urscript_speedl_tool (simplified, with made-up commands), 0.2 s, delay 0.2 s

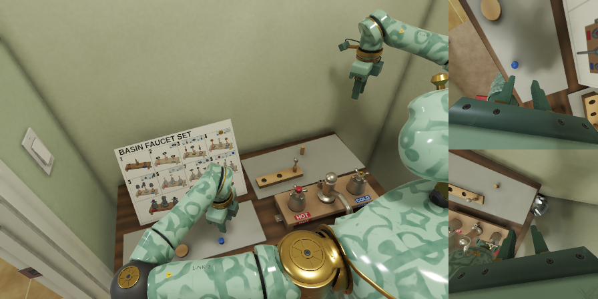R 388 535 771, 1 100 0, 65 -1 76, 32. L -72 734 432, 0 100 0, 37 0 93, 34. Base. Camera 1675, -7 70 71, 99 10 0

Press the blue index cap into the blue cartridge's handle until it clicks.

right: speedl(in_tool([0.000, 0.000, 0.000, 0.00, 0.00, 0.00]), a=5)
right: rq_move(182)
left: speedl(in_tool([0.008, -0.021, 0.034, 0.00, 0.00, 0.00]), a=5)
left: rq_move(176)
set_base([0.000, 0.000, 0.00])
